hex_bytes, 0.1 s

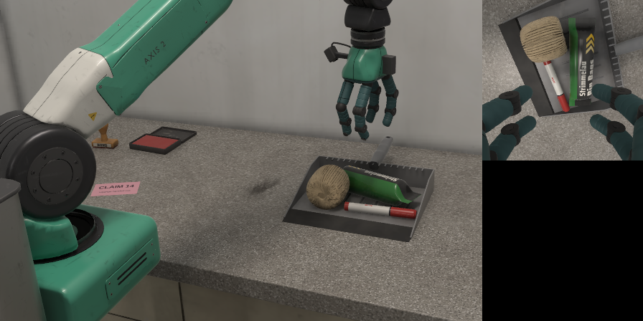R 202 460 1182, 0 100 0, 66 0 75, 60, tips 19 -38 146, 18 38 146, -18 38 146, -18 -38 146. Camera 637, -3 40 92, 100 7 0

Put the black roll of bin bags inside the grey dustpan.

8067EF7FB800800800856800800800800800800800800800800800800
